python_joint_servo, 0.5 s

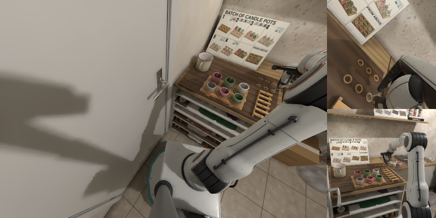R joints 38 22 91 -10 27 -25, 628 -447 64, -2 -27 -96, 92 -38 8, 3, tips 21 49 177, 22 85 179, 9 62 105, -14 57 94, -30 55 85. Torso joints 377. Camera 8 169 578, 50 11 -86, 21 -98 0
arm.servo_j([0.664, 0.379, 1.586, -0.167, 0.471, -0.432])
arm.gripper.move(0.003)
arm.move_thumb(0.021, 0.049, 0.177)
arm.move_index(0.022, 0.085, 0.179)
arm.move_middle(0.009, 0.062, 0.105)
arm.move_ring(-0.014, 0.057, 0.094)
arm.move_little(-0.030, 0.055, 0.085)
torso.move(0.377)

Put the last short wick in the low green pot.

arm.servo_j([0.664, 0.379, 1.586, -0.165, 0.470, -0.433])
arm.gripper.move(0.000)
arm.move_thumb(0.021, 0.057, 0.176)
arm.move_index(0.023, 0.074, 0.178)
arm.move_ring(-0.014, 0.057, 0.093)
